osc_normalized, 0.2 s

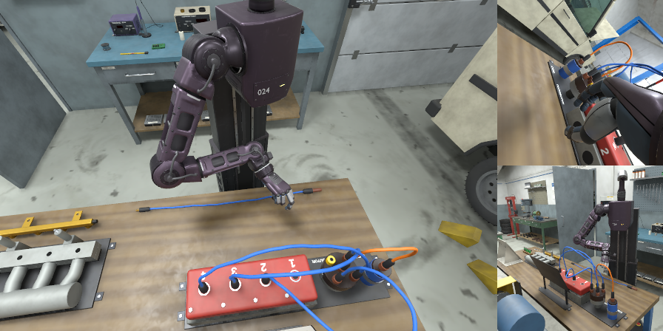R 304 -52 136, 37 -8 -92, 87 38 32, 33, tips 13 16 104, 20 62 106, 5 62 105, -8 33 55, -18 33 50. Base. Camera 585 -334 803, -56 31 -77, 49 87 -1

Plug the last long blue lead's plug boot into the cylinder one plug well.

[-0.050, 0.136, -0.027, 0.152, 0.103, -0.137, 0.18, 0.000, 0.000, 0.000, 0.000, 0.000, 0.000, 0.000, 0.000, 0.000, 0.000, 0.000, 0.000, 0.000, 0.000, 0.000, 0.000, 0.000, 0.000]
